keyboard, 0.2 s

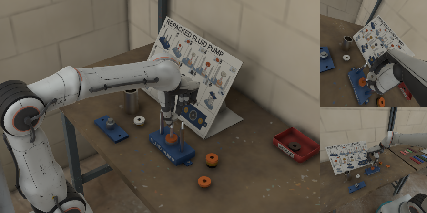R 39 956 1221, 1 100 2, 34 -3 94, 30, tips 22 39 177, 34 90 178, 9 91 178, -14 61 79, -31 59 72. Base. Camera 1104, 0 60 80, 100 0 0

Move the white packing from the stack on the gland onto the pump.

> f10 w1 x15
